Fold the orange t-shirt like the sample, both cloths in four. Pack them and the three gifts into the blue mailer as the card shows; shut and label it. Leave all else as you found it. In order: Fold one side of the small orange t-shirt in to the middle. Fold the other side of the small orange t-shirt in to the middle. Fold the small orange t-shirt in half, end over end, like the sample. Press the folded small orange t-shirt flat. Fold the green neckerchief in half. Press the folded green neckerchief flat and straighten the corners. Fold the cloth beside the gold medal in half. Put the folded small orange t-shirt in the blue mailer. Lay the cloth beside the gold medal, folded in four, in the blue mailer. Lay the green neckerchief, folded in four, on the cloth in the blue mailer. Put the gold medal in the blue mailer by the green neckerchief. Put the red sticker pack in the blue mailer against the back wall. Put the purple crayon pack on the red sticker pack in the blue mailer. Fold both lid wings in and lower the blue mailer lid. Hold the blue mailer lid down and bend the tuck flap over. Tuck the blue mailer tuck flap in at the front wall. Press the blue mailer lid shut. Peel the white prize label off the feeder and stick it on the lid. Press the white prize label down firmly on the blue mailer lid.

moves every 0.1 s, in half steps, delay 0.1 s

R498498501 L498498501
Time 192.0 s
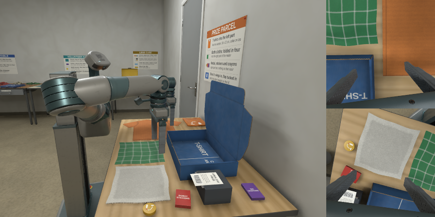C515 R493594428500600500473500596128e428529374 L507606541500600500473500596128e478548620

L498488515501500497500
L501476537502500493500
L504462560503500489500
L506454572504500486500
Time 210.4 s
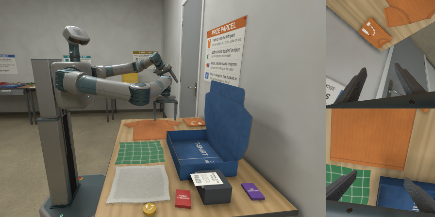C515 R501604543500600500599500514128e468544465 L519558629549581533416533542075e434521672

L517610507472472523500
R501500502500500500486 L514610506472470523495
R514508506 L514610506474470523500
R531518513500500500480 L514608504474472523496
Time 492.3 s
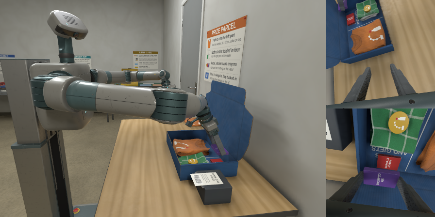C515 R570613458545589506486500599089e503536380 L512589560521587456402521495052e419536622

R514566512
R514572504
R507556502
hold
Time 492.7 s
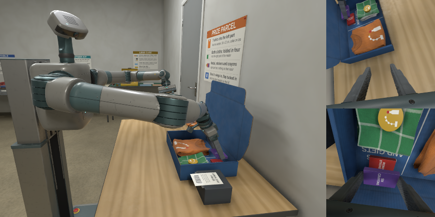C515 R572624462545589507486500599089e504543384 L512589560521587456402521495052e419536622

hold
hold
hold
hold
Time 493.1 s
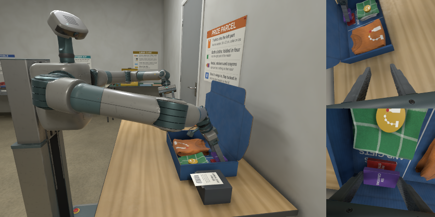C515 R572626462545589507485500599089e504544384 L512589560521587456402521495052e419536622

R499508496
R499516496
R499522496
R499522498
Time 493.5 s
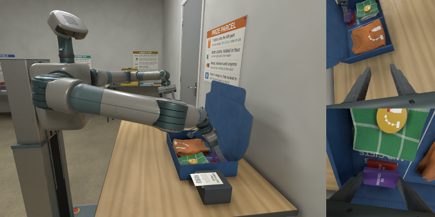C515 R573629462545589507485500599089e503545384 L512589560521587456402521495052e419536622

R499524498
R499522498
R499514498
hold
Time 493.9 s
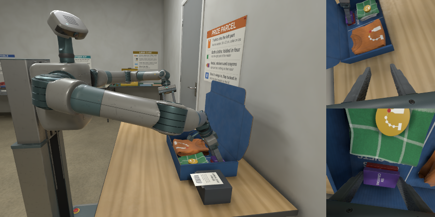C515 R573633461545589507485500599089e503548385 L512589560521587456402521495052e419536622

R497500499
hold
hold
R497498499500500500509
hold
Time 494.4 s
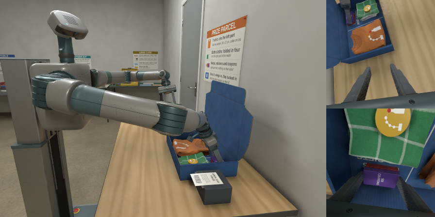C515 R573633462545589507485500599098e503548385 L512589560521587456402521495052e419536622

hold
hold
R493486498
R485466498
R476444497
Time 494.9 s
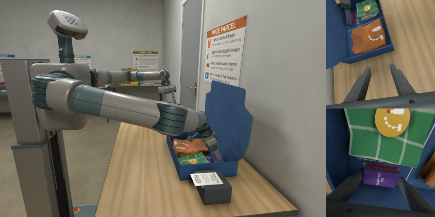C515 R571630462545589507485500599098e503547385 L512589560521587456402521495052e419536622

R469428495
R465418490500502500497
R465414488503506501500
R465414482506512505497
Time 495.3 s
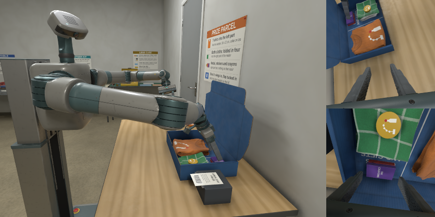C515 R567619461545589507486500599095e503540380 L512589560521587456402521495052e419536622

R466418477508516506500
R468422472509520508497
R473430468508520506500
R479444473506516506497
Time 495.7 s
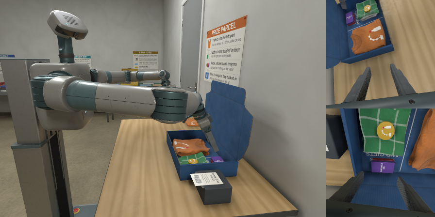C515 R561604456543590506498494600086e502533374 L512589560521587456402521495052e419536622

hold
R493486492503504501500
hold
hold
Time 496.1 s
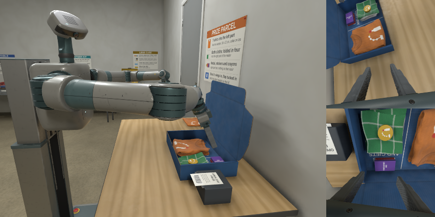C515 R560601455542590506501492600086e501531371 L512589560521587456402521495052e419536622

R499498496500500500500
R496496495500502500497 L499494498
R494488487504508501500 L505480496500498500500
R490476476509514503500 L513464494502496499497
R487466466514520504497 L520450492
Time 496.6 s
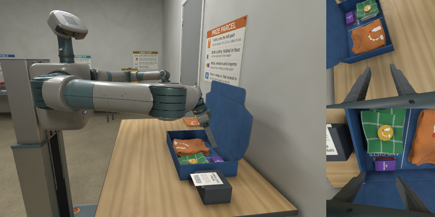C515 R560601454542591506504491600083e501530370 L513588560521587456402521494052e420536622

R486460462516524503500 L524446490504496499500
R488458462516526505497 L527442492
R489456464516528505500 L529442493504496499500
R491454463516528505497 L531442492504494499500
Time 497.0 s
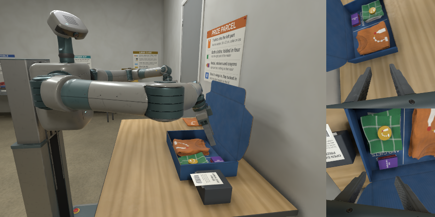C515 R558594448541591509518483597077e498528362 L517579559522588458403521493049e425533620

R492452463518530505500 L535442491504494499497
R496450459521530506497 L537440491504494499500
R498448461521532506500 L541442489
R501446462521532506497 L543444491504494499500
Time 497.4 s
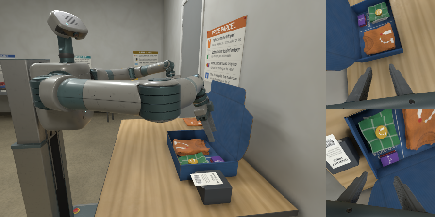C515 R557585441539591512537472588071e495526355 L524568558524589460403522490046e431529617

R501446464521534506500 L544446493504494499500
R504444465521534508497 L546448492504494499500e544468472
R506440467520534511500 L548452493503494497496
R511434469521532512497 L550456493503494497500
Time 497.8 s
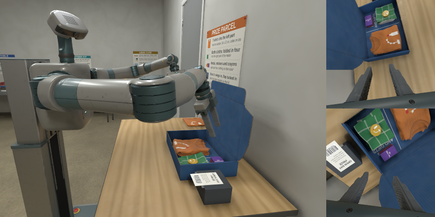C515 R558577436538591515553465577065e492524350 L531560557525589462403522487046e439524612

R514430471521532514500 L552462492504494499500
R519426473521532514497 L553464494504494499500
R521426474521532514500e499470504 L555470493504494499500
R524428478521532514497 L555474493503494497500
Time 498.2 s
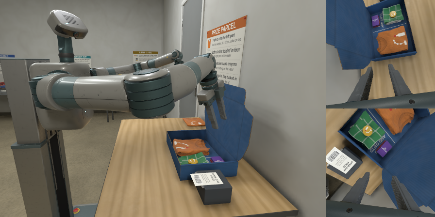C515 R561566431534592520570461561059e491519349 L540554556527590465404523484042e447520606

R528428481521532514500 L553480494503494497500
R531436484519532515497 L553484494504496499497
R536444487519530515500 L555488493504500499500
R538458488519530515497 L556488493
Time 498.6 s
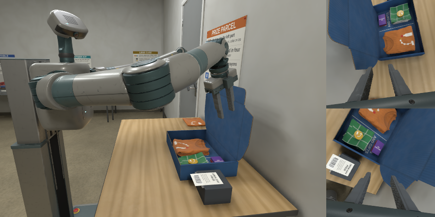C515 R566554428530592525583462541053e491515351 L550551555528590467405524482039e454517600

R541468489519528513500 L555490493504502499500
R542480493517524514497 L555490495
R547488496515518514500 L553492496504502499500
R557494501513514515497 L553494496502502499500
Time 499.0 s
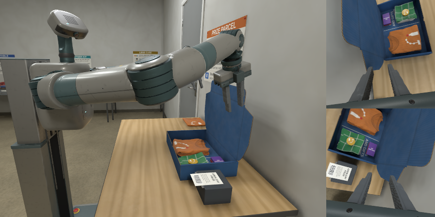C515 R575549426525592531592467522047e493514355 L561549554528591468404524484039e462515591

R569498506512510513500 L551496497502502499500
R574500510510508513497 L549496497502502499500
R573500513510506512500 L544496499
R551498509 L529496499
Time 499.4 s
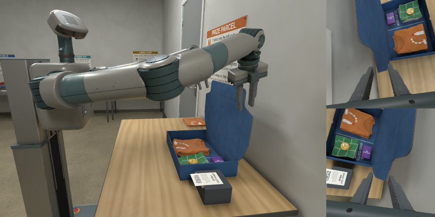C515 R585549427519591536595474516041e499513370 L569549553527591469404524486039e470513580

R525498505 L515496500502500499500
R504496501500502500500
hold
hold
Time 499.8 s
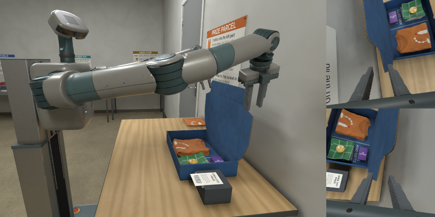C515 R591549428517591537596476514041e501512376 L572549554527591469404524486039e472512577

hold
hold
L496500499
R494500502
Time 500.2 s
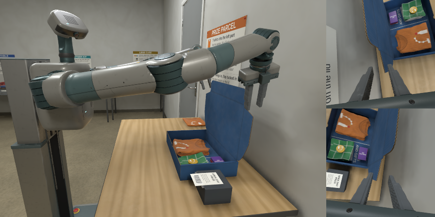C515 R591549428517591537596476514041e501512376 L573549554527591469404524486039e472512577

L494498500
L494498500
R496498501
hold
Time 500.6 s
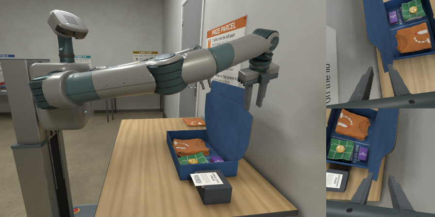C515 R591549428518591537596476514041e501512376 L572549554527591469404524486039e471512578

hold
R497510505500500500497 L499512496500500500497
R500526508 L503526491
R500542515500500500497 L503542484
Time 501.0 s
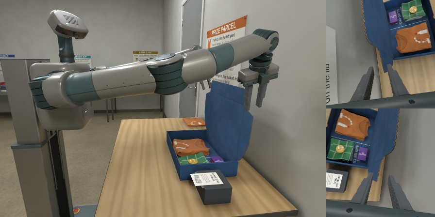C515 R591551429518591537596476514038e501513377 L572551553527591469404524486036e471513578

R497550518 L502550480
R495550518 L500550481
R493546517 L498544482
R493536513 L498536486
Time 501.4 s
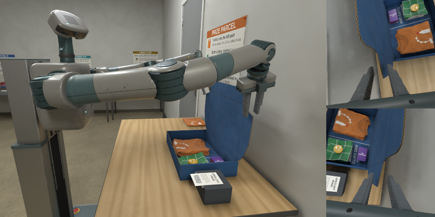C515 R591559432517591537596476514037e502518376 L573559550527591469404524486036e472518579

R495528510 L496528489
hold
L497506497
L497500499
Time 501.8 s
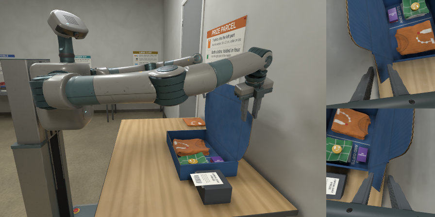C515 R591563434517591537596476514037e502520375 L574563549527591469404524486036e472520579

R496498499
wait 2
R489498499500500500497 L491498497500500500497
R482498497 L482498497
R475498495500500500497 L476498497500500500497
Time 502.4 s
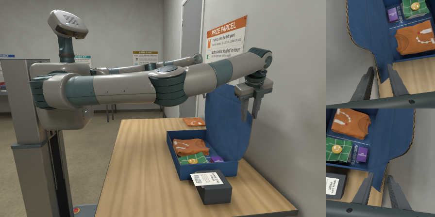C515 R590563433517591537596476514034e501520374 L573563548527591469404524486033e471520580

R471498494 L470498497
R465500496500500500497 L465498494500500500497
R461500495 L460500494
R456502495500500500497 L456502493500500500497
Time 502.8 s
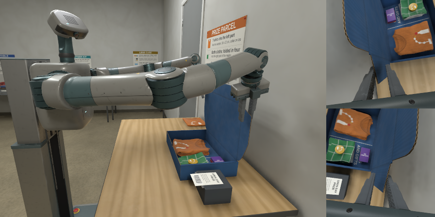C515 R586564433518591537596476514029e500521367 L568563548527591470404524486028e467521586

R454504493 L454504493
R454504493500500500497 L454506493500500500497
R460504494 L460506494
R472504496500498500497 L474504496500500500497
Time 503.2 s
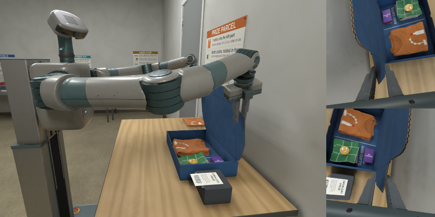C515 R578565432518591537596475514023e497523360 L561565547528591470404524486023e462523592

R485502498
R494500500501500502497 L494500500498502501497
hold
R498498501500500500497 L496498499500500500497
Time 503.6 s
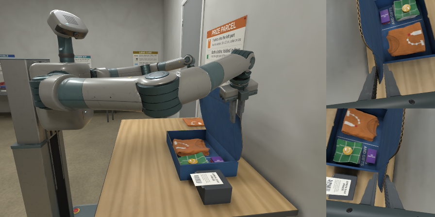C515 R576565431518591537596476514018e496523359 L559565547528591469404524486017e461523593

hold
R496498499500500500497 L497498499500500500497
R496498499500500500500 L497498499
R497498499500500500497 L497498499500500500497
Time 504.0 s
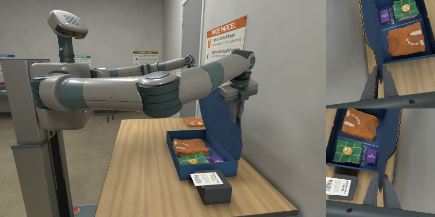C515 R576565432518591537596476514012e496523359 L559565547527591469404524486011e461523593

R497498499
R497498499500500500497 L497498499500500500497
hold
hold
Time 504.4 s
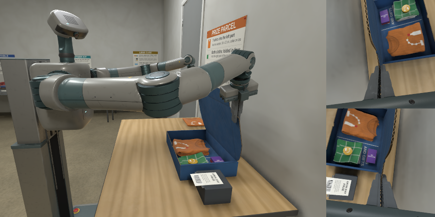C515 R576565431517591537596476514003e496523359 L559565547527591469404524486003e461523593

hold
hold
L497498499499500498507
hold
R499496498
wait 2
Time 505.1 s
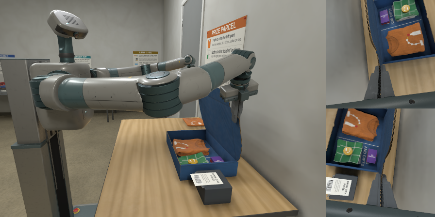C515 R576565431517591537596477514003e496523359 L559565547527591469404524486003e461523593

R497496499501500497500
hold
R497496499
hold
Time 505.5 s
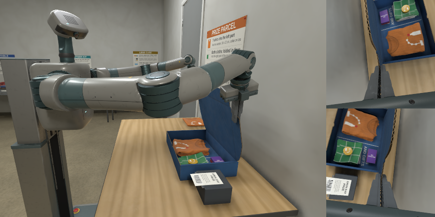C515 R576565431517591537596476514003e496523359 L559565546527591469404524486003e461523593

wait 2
R496498499502508499500 L496498499497494499500
R493498498504516499500 L493498498495484497500
R489498499508526500500 L489500497493474498500e484502517
R487500498510534499500 L487500498491466497500
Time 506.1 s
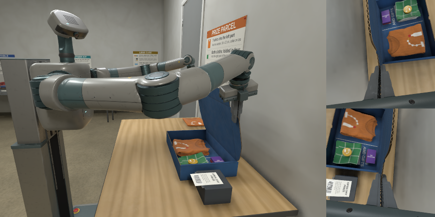C515 R575565431521590537597476504003e495524357 L558565546530590470406524476003e460523595

R484500501511540501500e484502469 L484500497491460497500
R484500501511544501500 L484500495489456497500
R484500501513546500500 L486502494489454497500
R484500503513546500500 L485502492489454497500
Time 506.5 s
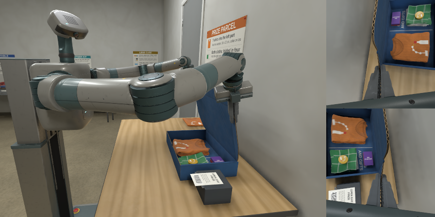C515 R573566431529588536595477478004e492524351 L556566545539588473415522452003e455524600

R483500505513546500500 L485502492489454497500
R483500505513546500500 L486502490489454497500
R483500507513546500500 L486500490489452497500
R484500509511546503500 L488500489489452497500
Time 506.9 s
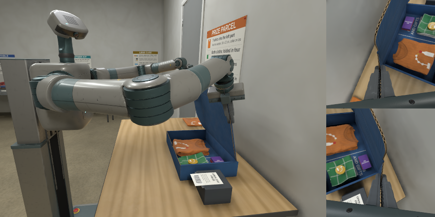C515 R571566432538586534586480452003e490524347 L554566544546586479432520430003e452524603

R486500509511548503500 L488500489489454499500
R487500510511548503500 L490500487487454500500
R487500510513548500500 L490500487487454498500e506492494
R487500510513546500500 L491500486489454497500e512496490
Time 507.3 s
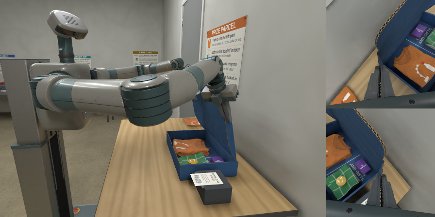C515 R569567434546584528569485430003e490524346 L553567542552585487454515413003e451524603

R487500512511546501500 L491500486489454497500e515496487
R487500512511546503500 L493500485489454499500e518498484
R490500514511546503500 L493500483489454499500
R490500514511546503500 L495500483489454497500
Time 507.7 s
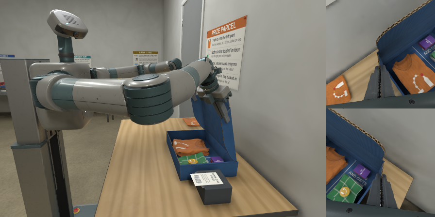C515 R567567435551583521551491414003e491524348 L552567540555583494475510404003e453523601

R490500516511546501500 L495500483489454497500
R492500515511546501500 L497500484489454497500
R493500517511546503500 L499500484489454499500
R495500516511546503500e522494543 L499500484489454499500
